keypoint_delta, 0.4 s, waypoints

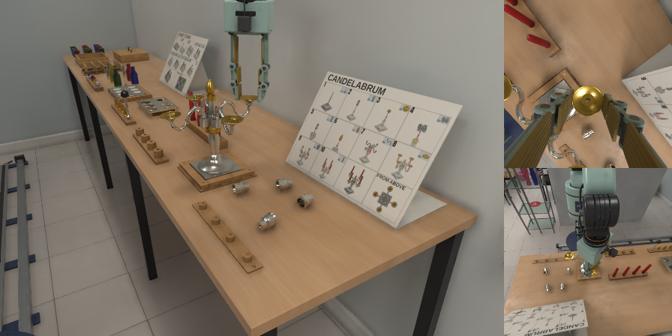R -13 280 1042, -2 100 0, 97 2 -26, 54. Base. Camera 507, -1 45 89, 100 2 0

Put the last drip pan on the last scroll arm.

R500508499509500498491500503
